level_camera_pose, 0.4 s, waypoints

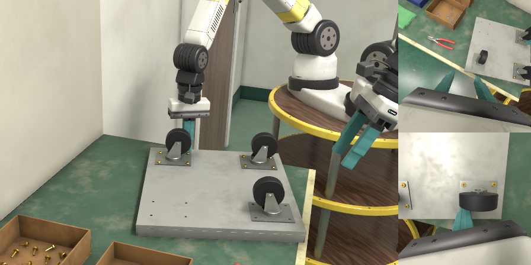R 0 605 1278, 1 100 -5, -97 0 -23, 0. L 323 427 905, -41 91 -1, -2 0 100, 56. Camera 655, 2 40 92, 100 -6 0
R500651570501600495403500477000 L581607476459591499498500600056

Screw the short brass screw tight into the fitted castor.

R501655569498600494405500530000
